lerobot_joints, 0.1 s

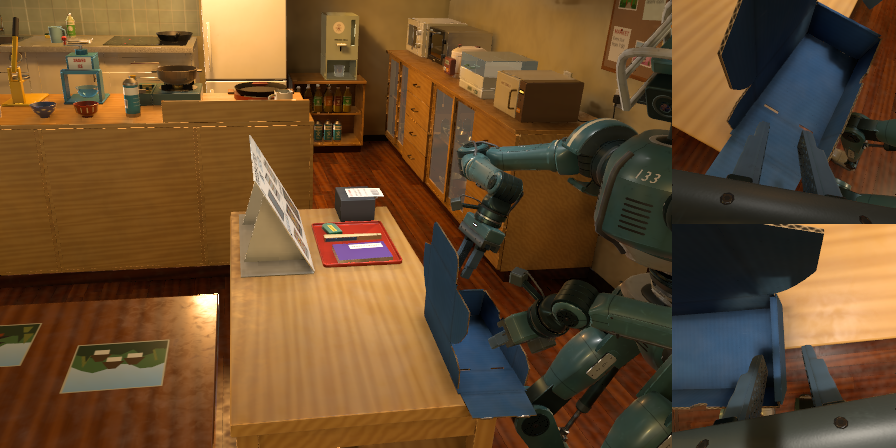R joints 71 45 -79 133 -125 91 78, 396 -123 197, 40 6 -92, 11 -99 -2, 36. L joints 75 70 -88 121 -81 43 -31, 414 163 197, 21 -64 -74, -95 -30 -1, 30. Torso joints 354. Base. Camera 882 1077 847, -14 -91 -40, -99 15 3
{"right_j1.pos": 70.8, "right_j2.pos": 44.6, "right_j3.pos": -79.3, "right_j4.pos": 132.5, "right_j5.pos": -125.2, "right_j6.pos": 91.1, "right_j7.pos": 77.9, "right_grip.pos": 33, "left_j1.pos": 74.8, "left_j2.pos": 70.5, "left_j3.pos": -88.4, "left_j4.pos": 120.9, "left_j5.pos": -80.7, "left_j6.pos": 43.0, "left_j7.pos": -31.3, "left_grip.pos": 27, "t1.pos": 353.8, "forward.pos": 0.0, "left.pos": 0.0, "turn_left.pos": 0.0}

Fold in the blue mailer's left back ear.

{"right_j1.pos": 69.8, "right_j2.pos": 36.9, "right_j3.pos": -81.3, "right_j4.pos": 128.0, "right_j5.pos": -125.6, "right_j6.pos": 97.4, "right_j7.pos": 89.2, "right_grip.pos": 33, "left_j1.pos": 75.0, "left_j2.pos": 70.5, "left_j3.pos": -88.3, "left_j4.pos": 121.1, "left_j5.pos": -80.7, "left_j6.pos": 43.2, "left_j7.pos": -31.0, "left_grip.pos": 27, "t1.pos": 352.5, "forward.pos": 0.0, "left.pos": 0.0, "turn_left.pos": 0.0}
